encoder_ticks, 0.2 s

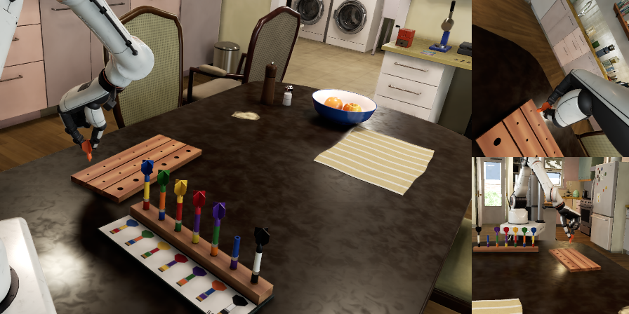R joints -41 24 106 32 64 -154, 380 463 116, 17 20 -97, -78 63 0, 0, tips 21 53 176, 25 77 178, 9 63 90, -14 60 80, -31 59 73. Torso joints 460. Camera 102 -638 659, 50 74 -45, 85 -51 11
1581,2323,3250,2418,2782,294,0,21,53,176,25,77,178,9,63,90,-14,60,80,-31,59,73,460

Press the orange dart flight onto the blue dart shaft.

1611,2253,3277,2392,2805,341,0,26,83,164,29,45,163,9,63,90,-15,60,79,-30,59,73,460
